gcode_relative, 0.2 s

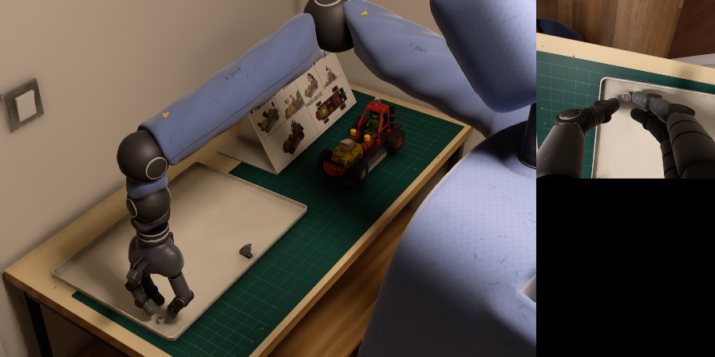R 679 150 48, -1 0 -100, 92 39 -1, 18, tips 0 -21 177, 15 20 178, -15 19 178. Base. Camera -299 648 1151, 63 -50 -59, -62 -78 -1

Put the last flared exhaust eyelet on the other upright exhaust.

G91 G1 X0.5 Y-0.1 Z-8.1 A0.0 B0.0 C0.0 S17.9
